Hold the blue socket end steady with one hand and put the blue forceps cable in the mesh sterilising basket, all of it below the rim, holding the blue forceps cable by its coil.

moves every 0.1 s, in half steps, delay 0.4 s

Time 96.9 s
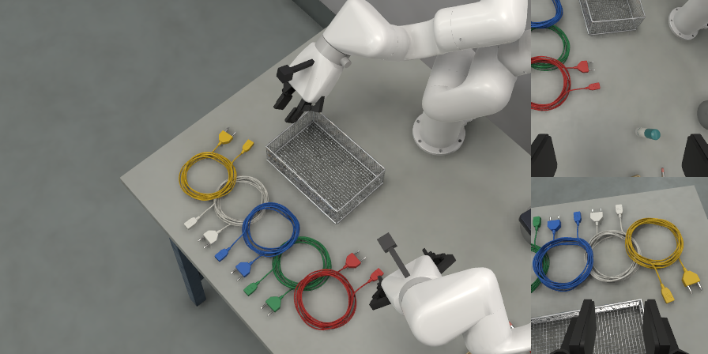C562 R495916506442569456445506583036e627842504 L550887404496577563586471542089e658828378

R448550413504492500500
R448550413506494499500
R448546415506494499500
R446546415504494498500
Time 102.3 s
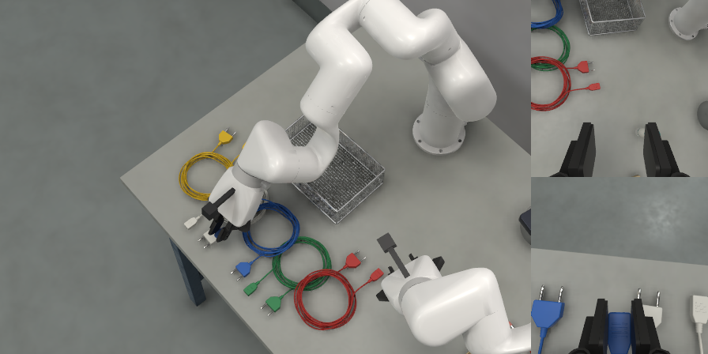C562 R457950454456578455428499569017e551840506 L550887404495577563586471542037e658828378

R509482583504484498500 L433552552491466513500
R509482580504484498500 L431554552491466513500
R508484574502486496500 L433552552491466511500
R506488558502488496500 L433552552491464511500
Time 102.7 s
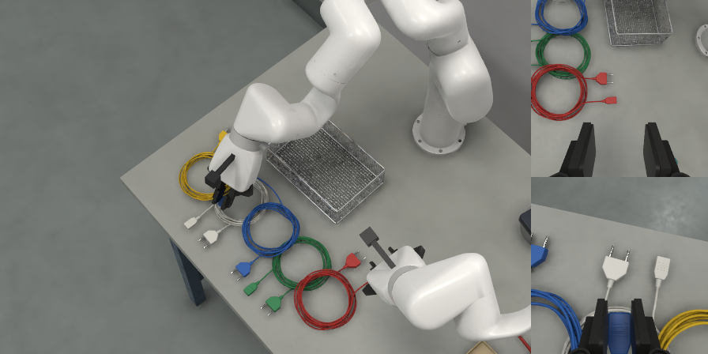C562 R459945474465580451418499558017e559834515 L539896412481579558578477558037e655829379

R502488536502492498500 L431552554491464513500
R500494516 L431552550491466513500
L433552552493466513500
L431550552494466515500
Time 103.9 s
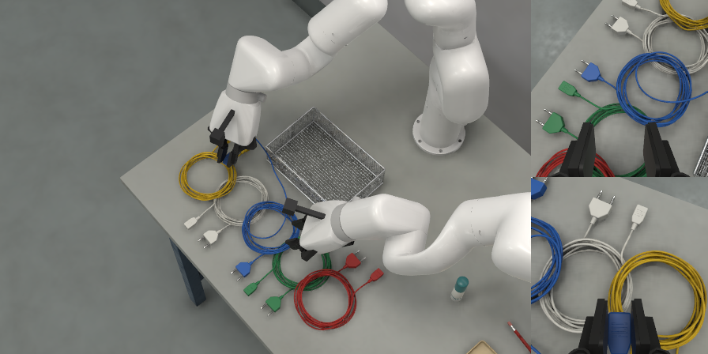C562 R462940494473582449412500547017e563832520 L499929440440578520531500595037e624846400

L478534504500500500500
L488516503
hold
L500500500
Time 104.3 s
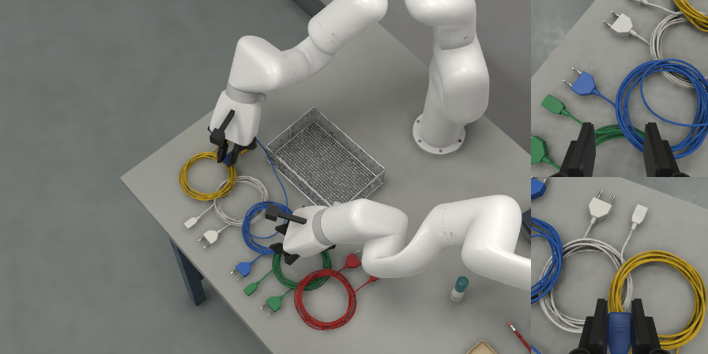C562 R462940494473582449412500547017e563832520 L490942443440578519529500596037e614858404

hold
hold
L496508504500494500536
L491518511500486500500
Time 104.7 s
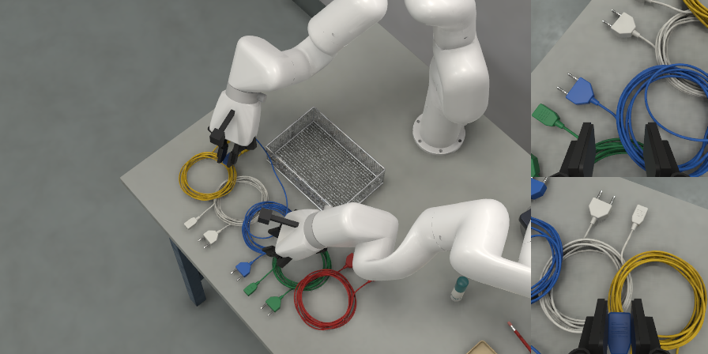C562 R462940494473582449412500547017e563832520 L487947444440578519529500596037e611862405

L490526517500482498500
L488526515498480498500
L485524514498480500500
L488528517500480500500
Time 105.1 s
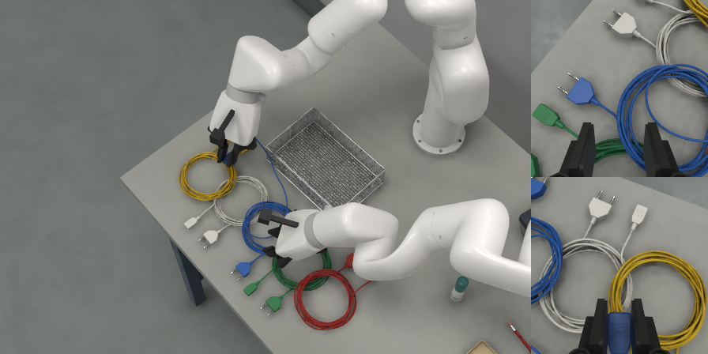C562 R462940494473582449412500547017e563832520 L487947444440578518527500596037e611863406

L488528515500480500500
L489526513498482500500
L493526511498488500500
L496526504500492500500
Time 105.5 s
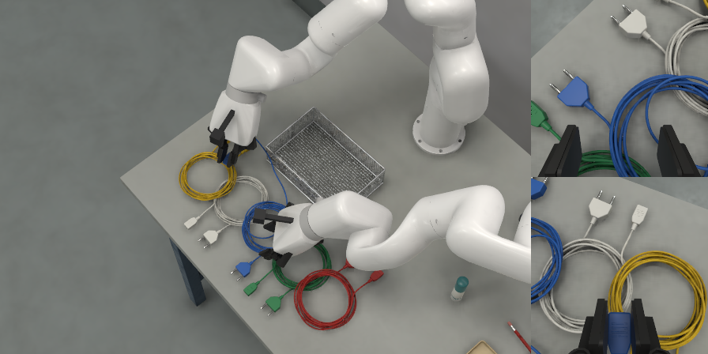C562 R462940494473582449412500547017e563832520 L484953447439579509514500599062e611870415

L498524500
L500524500
L500524500
L500524498
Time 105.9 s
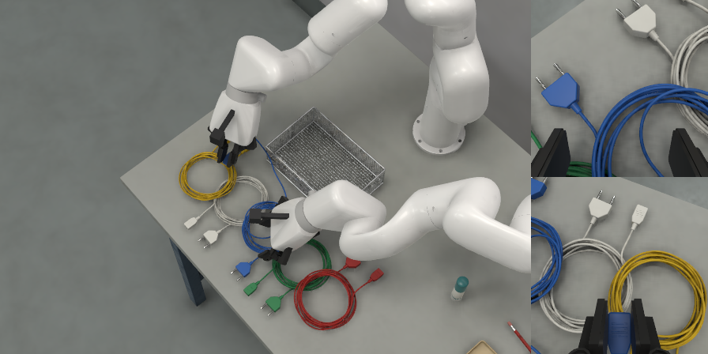C562 R462940494473582449412500547017e563832520 L482959451439579501502500600073e611879421

L500512500
L500504500
hold
hold
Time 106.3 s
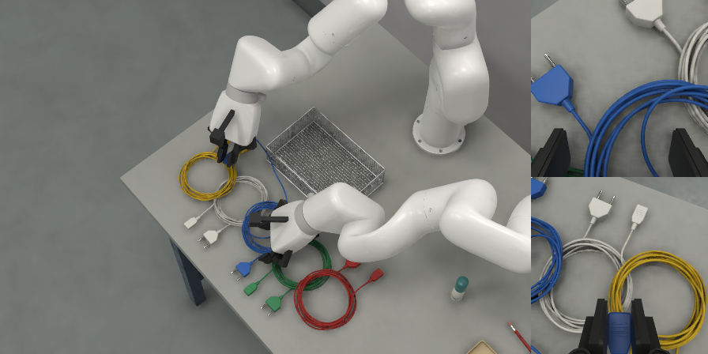C562 R462940494473582449412500547017e563832520 L482964451439579500500500600073e610883422

L501502494500500500460
L500500486500500500460
L500498482500500500460
L500498482500500500490
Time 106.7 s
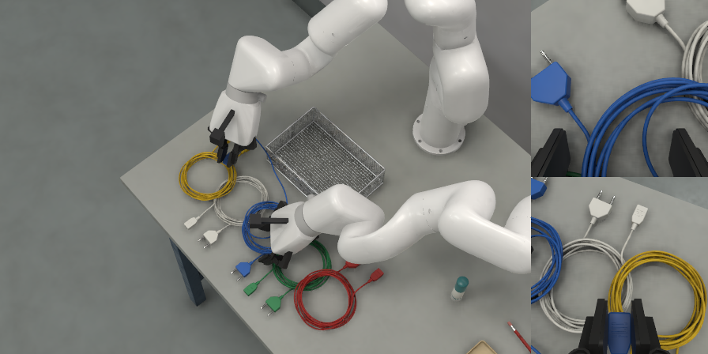C562 R462940494473582449412500547017e563832520 L482965451438579500500500600073e610884422

L500500484500500500490
L500500484500500498490
L499500490500500498460
L499502494500500500460
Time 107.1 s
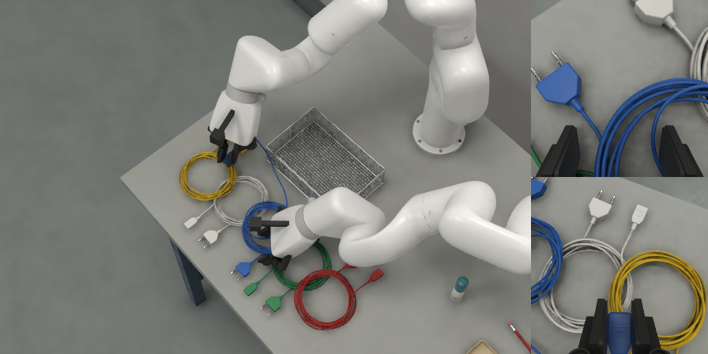C562 R462940494473582449412500547017e563832520 L482965448438579500500500600056e610883421

L500502500500500500460
L502504500500500500500
hold
hold
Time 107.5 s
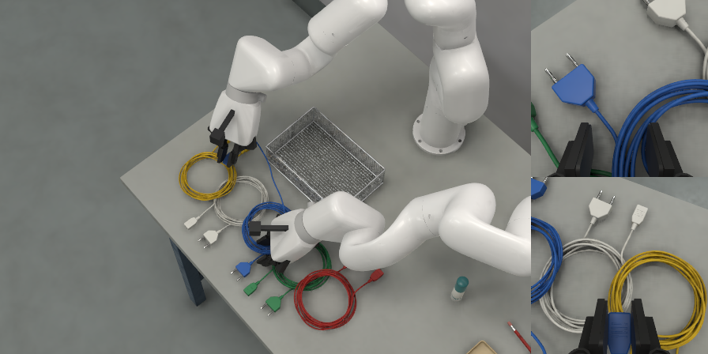C562 R462940494473582449412500547017e563832520 L482964446439579500500500600036e610881420

hold
hold
hold
hold
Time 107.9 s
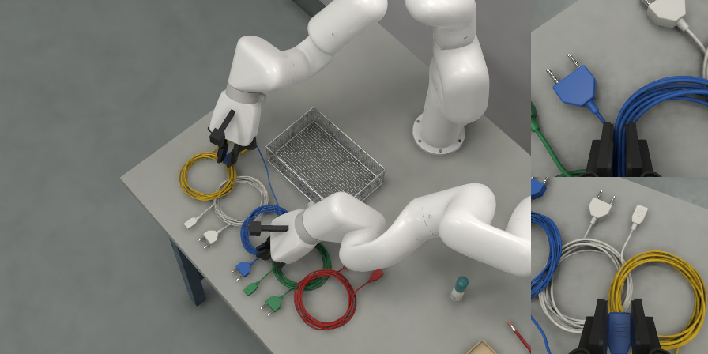C562 R462940494473582449412500547017e563832520 L482964445438579500500500600008e610881420

hold
L500504502
L500502502494500499500
L500498502486500500500
L500494502476500501500e518522532
L500490502470500501500
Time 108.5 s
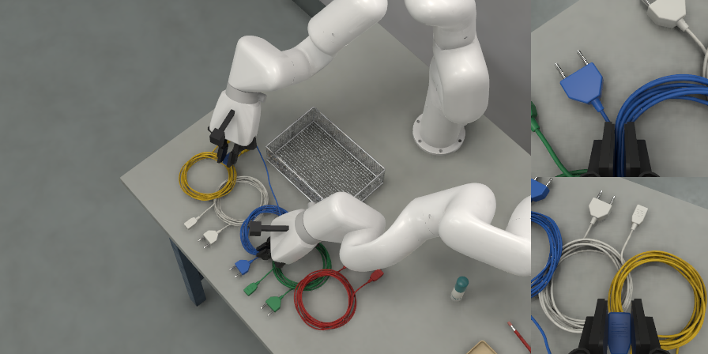C562 R462940494473582449412500547017e563832520 L482964445438579500500500600007e610881420

L500486504468500502500
L498482504468500502500
L498478504468500500500
L500474504466500500500
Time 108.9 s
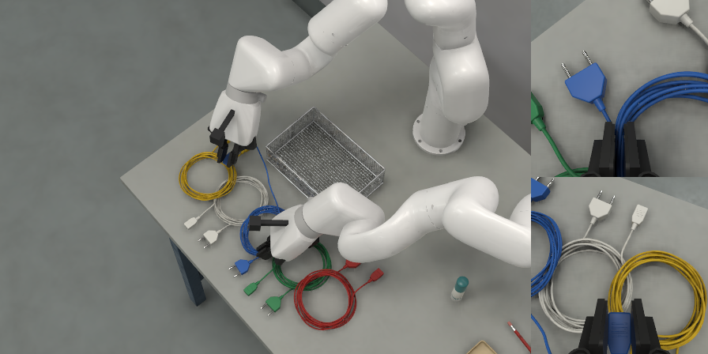C562 R462940494473582449412500547017e563832520 L482964446439578490500513599006e611883423

L500470502466500500500
L500470504468500500500
L503458506472500501500
L507442511476500501500
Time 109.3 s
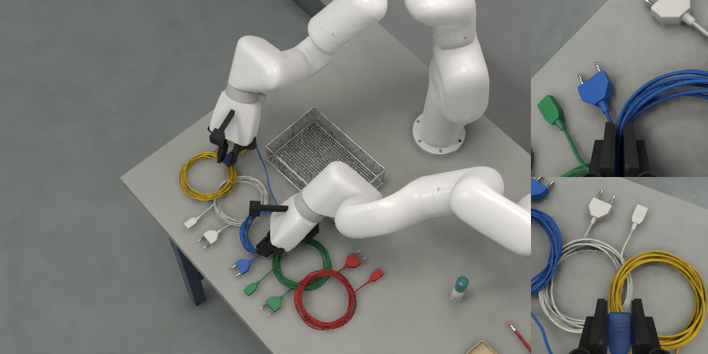C562 R462940494473582449412500547017e563832520 L482960446439574472500536593005e614889428

L512422521
L519414522
L519406524498502500500
L519416526498508498500
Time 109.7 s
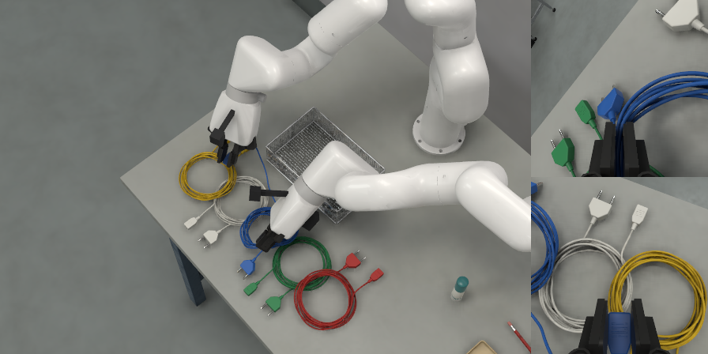C562 R462940494473582449412500547017e563832520 L482952447438566457500555583005e614893430

L517436528498518496500
L515456529499526494500
L515468529497530494500
L515468530498532496500
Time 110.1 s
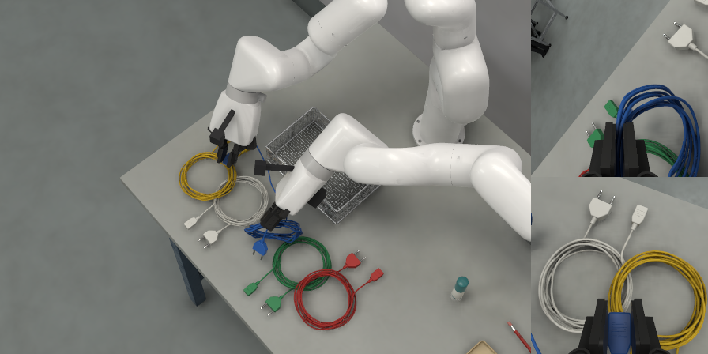C562 R462940494473582449412500547017e563832520 L486934452437564455502559581005e618886431

L515468530499532494500e526456497
L513468529499532494500
L513468529497532494500
L515468529497532494500
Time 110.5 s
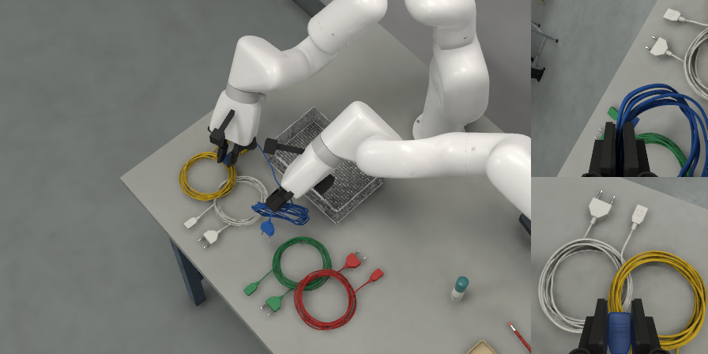C562 R462940494473582449412500547017e563832520 L490923459431566469522560577005e626872432

L515470527499530494500
L511472523500528496500
L508480519500522496500
L508486515500516498500
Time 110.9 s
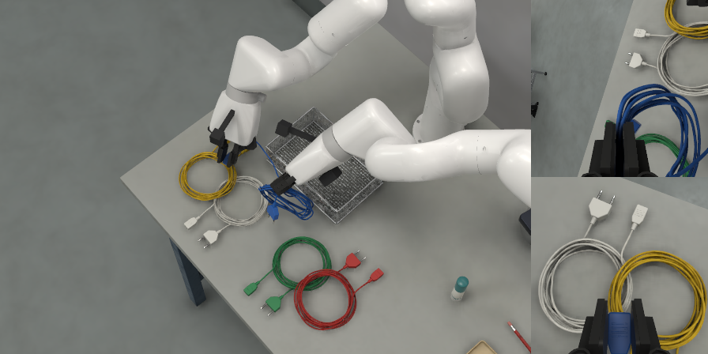C562 R462940494473582449412500547017e563832520 L493917466429568484542560568005e629864430

hold
L500496500
hold
hold
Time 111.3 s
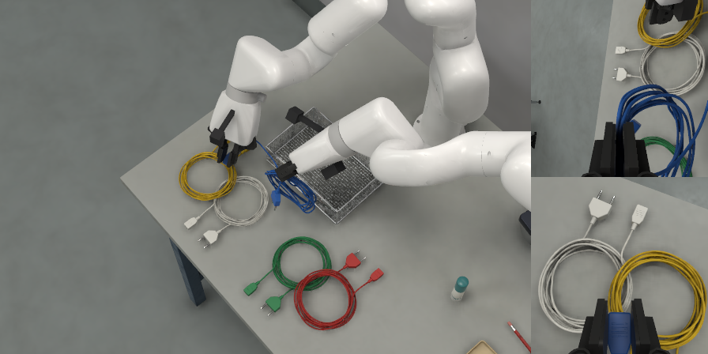C562 R462940494473582449412500547017e563832520 L495912470429570495553559561005e630859426

hold
hold
hold
hold
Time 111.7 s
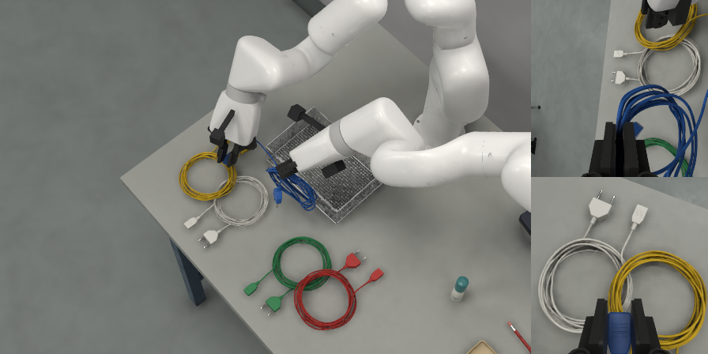C562 R462940494473582449412500547017e563832520 L495911470428570497554559560005e630858425

hold
hold
hold
hold
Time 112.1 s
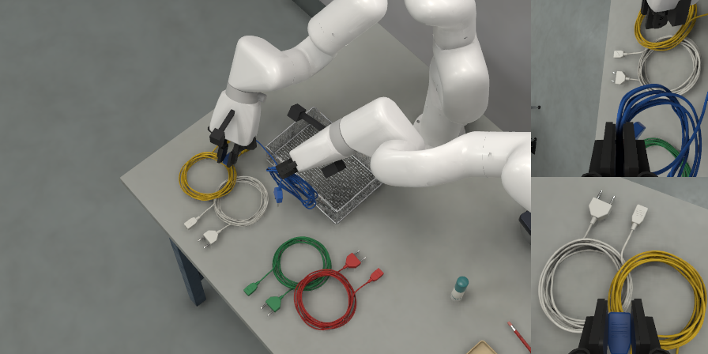C562 R462940494473582449412500547017e563832520 L495911470428570497554559560005e630858425

hold
hold
hold
hold
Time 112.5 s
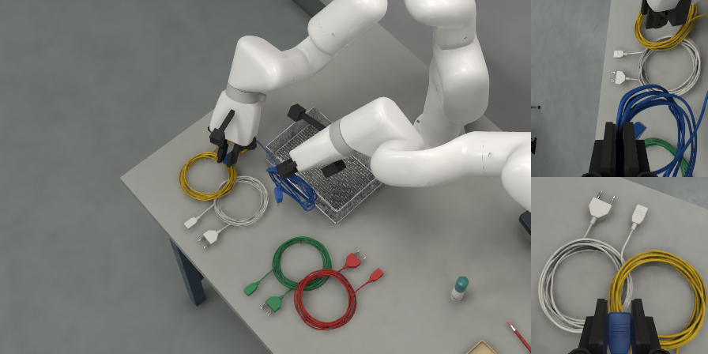C562 R462940494473582449412500547017e563832520 L495911470428570497554559560005e630858425

hold
hold
hold
L517500508506500497500
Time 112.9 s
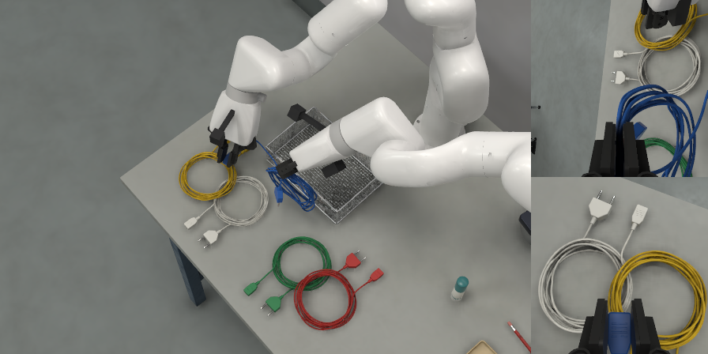C562 R462940494473582449412500547017e563832520 L495911470428570497554559560005e630858425

L534500520514500496500
L552498535522502498500
L563502539528500495500
L569502545530500495500
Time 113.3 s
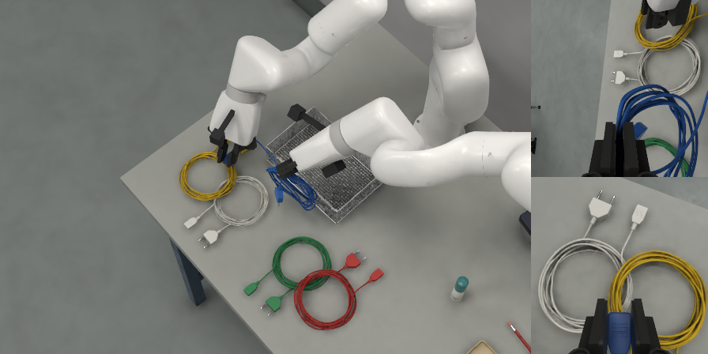C562 R462940494473582449412500547017e563832520 L495911470429570497554558560005e630858425

L570504551528500495500
L567512557519500494500
L561518562511500495500
L557520564508500495500
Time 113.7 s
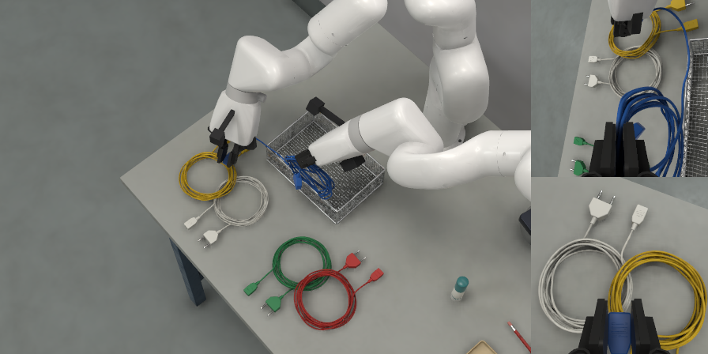C562 R462940494473582449412500547017e563832520 L507911477430571509556545569005e636852423

L551522561507500493500
L531528545511500491500
L513536531517500486500
L500544516518500484500
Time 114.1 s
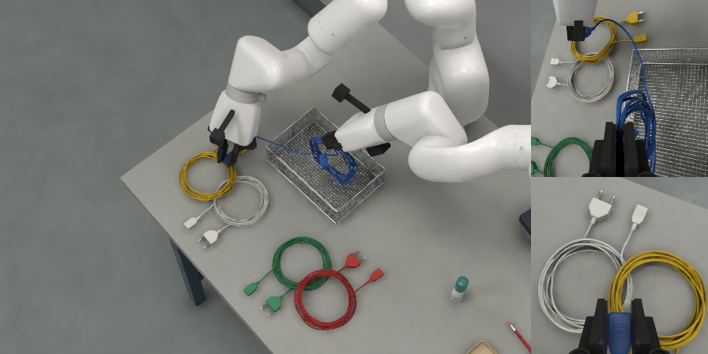C562 R462940494473582449412500547017e563832520 L521914490433572519558534574005e643848423

L493538513521500486500
L491538511521500486500
R500500500 L491542509519500486500
L488546501515500488500
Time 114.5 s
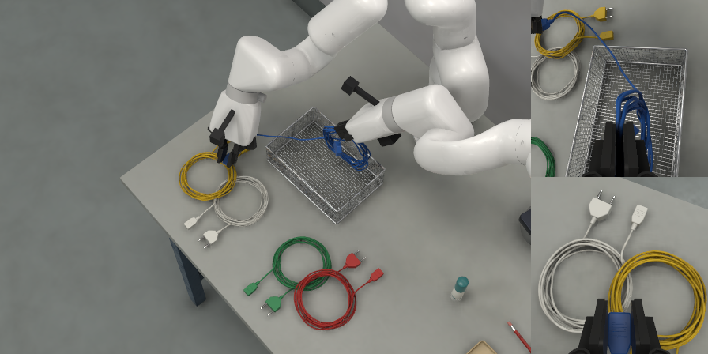C562 R462940494473582449412500547017e563832520 L527922499440576527560520577005e641850424

L483550496513500491500
L478554484
L477554476
L481546472500496496500
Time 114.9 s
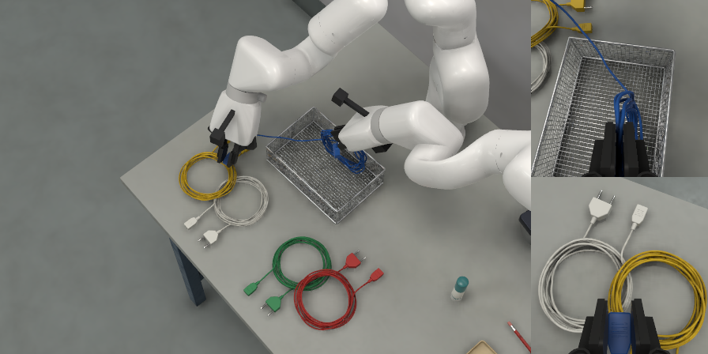C562 R462940494473582450412500547017e563832520 L525930501447577535561506579005e635852422

L482540462495490492500
L486532461495486490500
L492530461493486489500e506508513
L496532460493486489500
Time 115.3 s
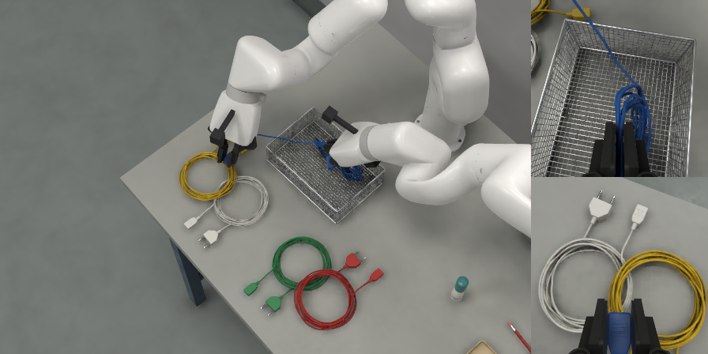C562 R462940494473582449412500547017e563832520 L521941498449577538560500580005e627857421

L498528466493486489500
L503526470493486489500
L509524473493488491500
L513526474493488489500
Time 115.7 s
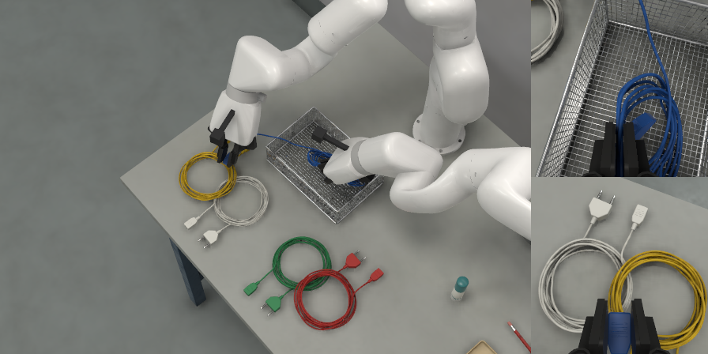C562 R462940494473582449412500547017e563832520 L518948489452582530553499585005e625859422

L513528476495488489500
L516528478495488489500
L516528482495490490500
L515524488495494492500
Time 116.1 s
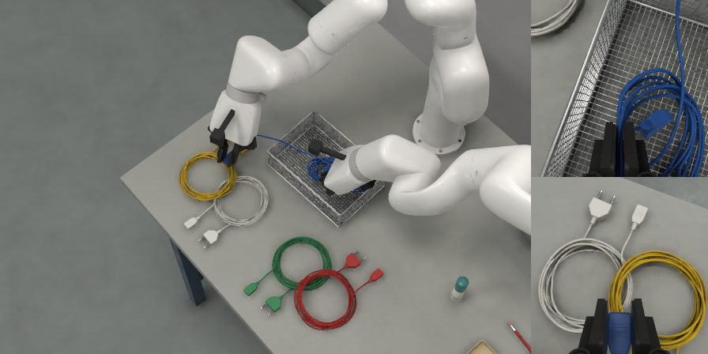C562 R462940494473582449412500547017e563832520 L519952484455586523544500590005e627859424

hold
hold
hold
hold
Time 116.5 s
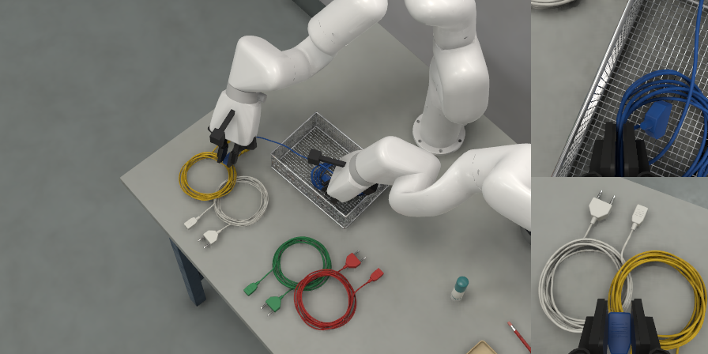C562 R462940494473582449412500547017e563832520 L520954480457589517537499593005e628859424

L504518498
hold
hold
hold
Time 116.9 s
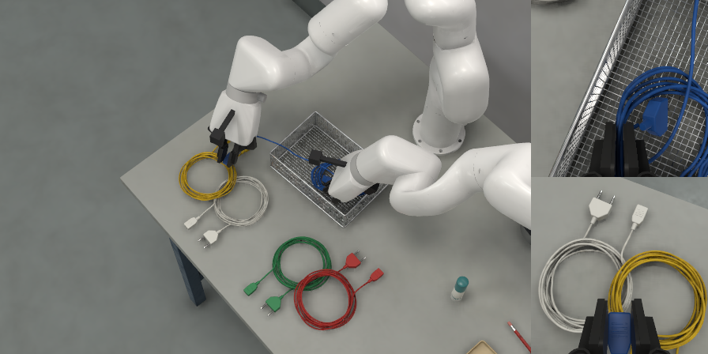C562 R462940494473582449412500547017e563832520 L521954480458589517536500593005e628859425

hold
hold
hold
hold
hold
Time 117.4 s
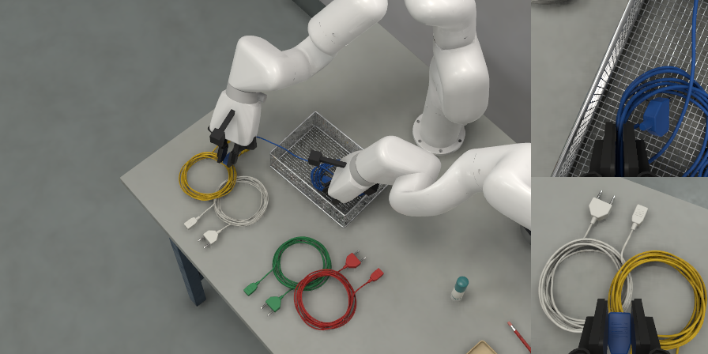C562 R462940494473582449412500547017e563832520 L521955480458589517536500593005e628859425

hold
hold
hold
hold
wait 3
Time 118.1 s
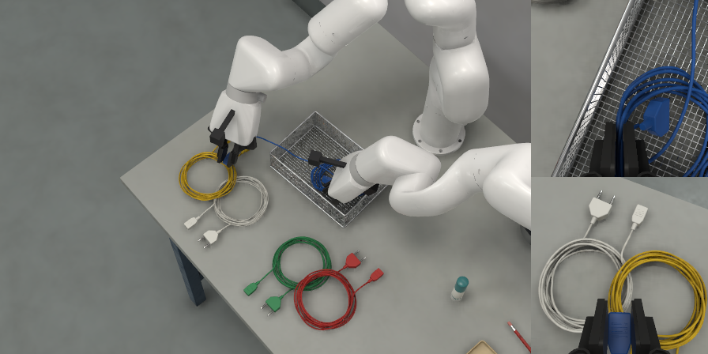C562 R462940494473582449412500547017e563832520 L521955479458589517536500593005e628859425

hold
hold
hold
hold
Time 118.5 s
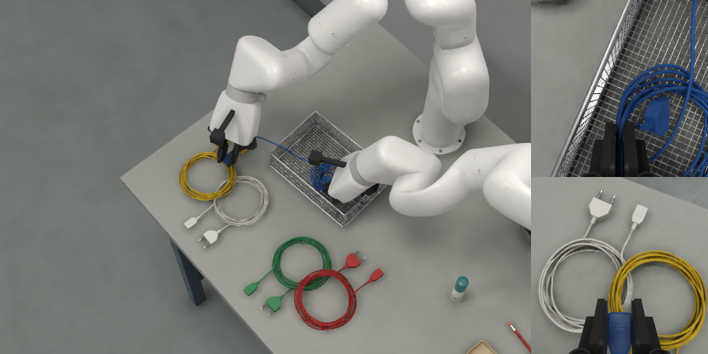C562 R462940494473582449412500547017e563832520 L521954480458589517536500593005e628859425

hold
hold
hold
hold
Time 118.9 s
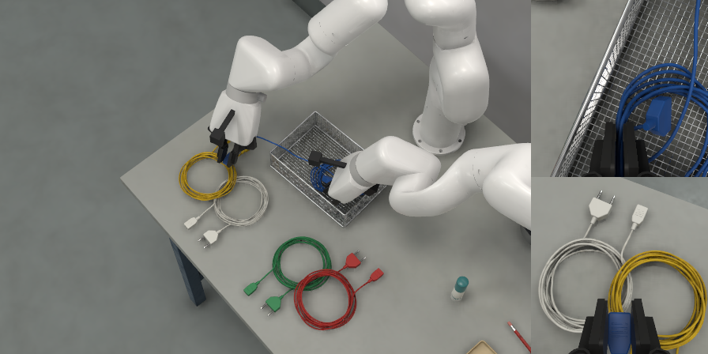C562 R462940494473582449412500547017e563832520 L521955479459590516536500593005e628860425

hold
hold
hold
hold
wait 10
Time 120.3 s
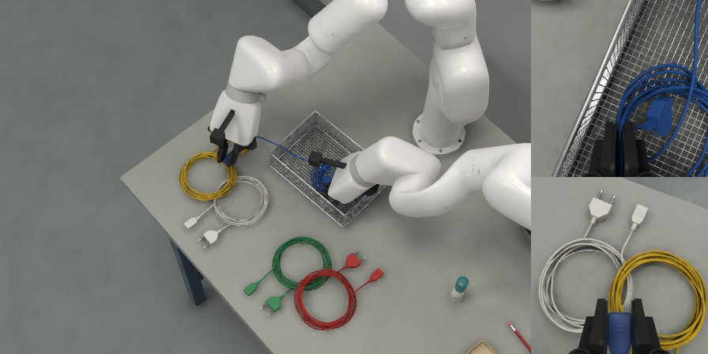C562 R462940494473582449412500547017e563832520 L521955479459590516536500593005e628860425

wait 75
L504508502500502498517
hold
hold
hold
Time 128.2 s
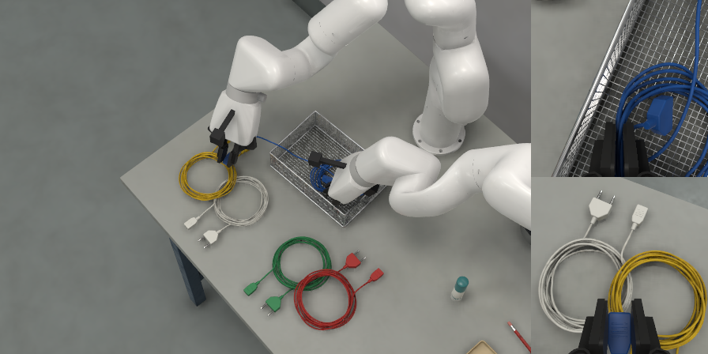C562 R462940494473582449412500547017e563832520 L521955479459590516536500593005e628860425

L505508506
hold
L502504502
L504486504
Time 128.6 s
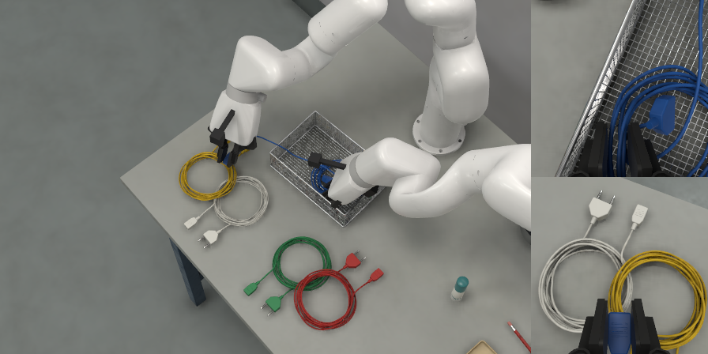C562 R462940494473582449412500547017e563832520 L521955479459590517537500593021e628859425

L505462506
L505444506
R504500502 L506436499
R521498504502502500500 L515426494503504506500
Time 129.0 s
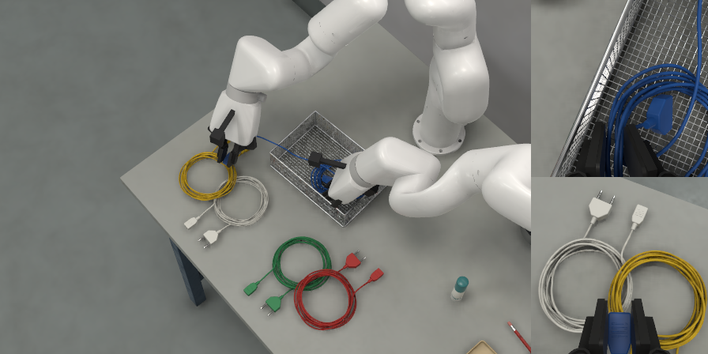C562 R462940494473582449412500547017e563832520 L521955479459590517537499593020e628860425

R543496507504504500500 L531424487503508510500
R564494511504506498500 L543426469506510513500
R580494513506506495500 L548420464508512515500
R584492515508508495500 L548424463508512515500
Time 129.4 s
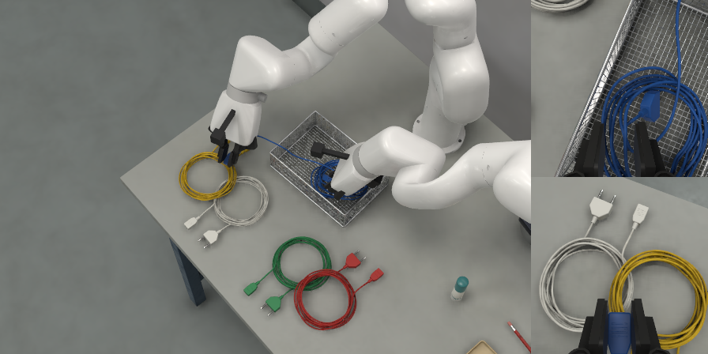C562 R462940494473582450412500547017e564832520 L523943480459590517537499593022e631855423

R588494514508508495500 L549434468507512513500
R586494515506508495500 L535448474505510511500
R584494515506506495500 L524466483503506508500
R576504514506506495500 L513484493
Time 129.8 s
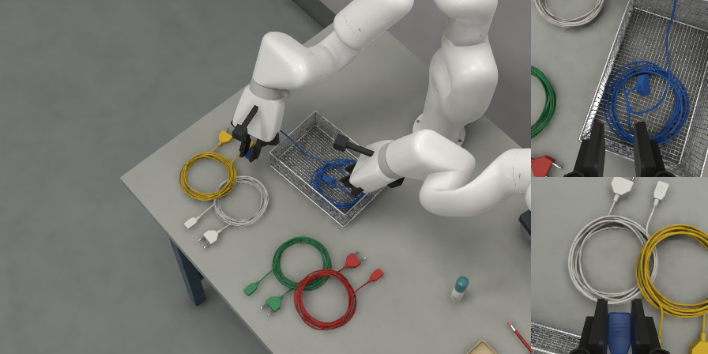C562 R477939497473584454414500551017e575829522 L532927473451584525545500589022e641841412

R568518513506506495500
R544536513
R521550510
R511556507
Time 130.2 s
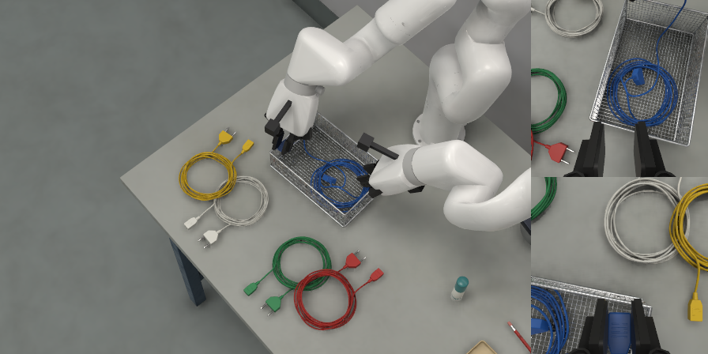C562 R495938500472587459417500556017e596828524 L539917469447579531550500587022e650833400

R505552506
R502548502
R500544500
R500540502
